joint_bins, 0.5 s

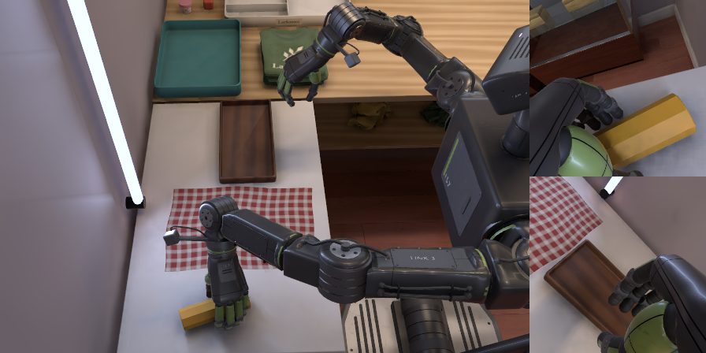R joints 40 74 -9 126 80 -91 28, 396 -327 197, -1 -1 -100, 98 21 -1, 30, tips 15 24 124, 21 69 126, 4 69 126, -12 70 122, -28 72 109. L joints 90 0 -112 44 -100 103 -25, 601 144 24, 19 7 -98, 33 -94 0, 61, tips 15 -8 125, 21 -85 126, 4 -85 125, -12 -86 122, -27 -88 109. Torso joints 295. Base. Camera 502 644 1085, -1 -63 -78, -100 2 0

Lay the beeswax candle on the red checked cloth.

128 128 128 128 128 128 128 80 128 128 128 128 128 128 128 128 128 128 128 128 128 128 128 127 127 128 127 128 128 128 120 128 121 127 128 134 128 128 134 128 128 134 128 128 134 128 128 128 128 128
